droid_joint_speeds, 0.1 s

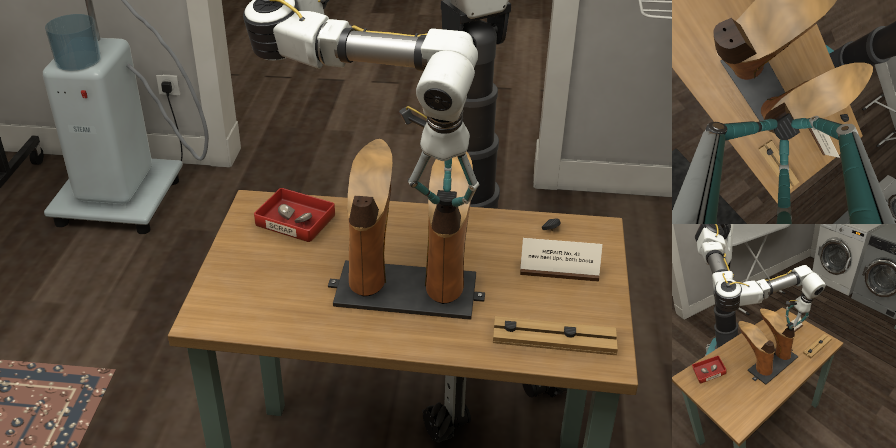R joints 60 65 -64 110 95 -97 -43, 452 -328 268, -25 17 -95, 9 98 16, 26, tips 0 -18 197, 16 11 199, -18 11 199. Torso joints 467. Base. Camera 1676 -1037 1244, -75 30 -59, 40 92 -4

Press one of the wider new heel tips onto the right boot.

[-0.03, -0.01, -0.01, -0.02, -0.03, 0.03, -0.02, 0.81, 0.000, 0.000, 0.000, 0.000, 0.000, 0.000, 0.000, 0.000, 0.000, 0.000, 0.000, 0.000, 0.00]
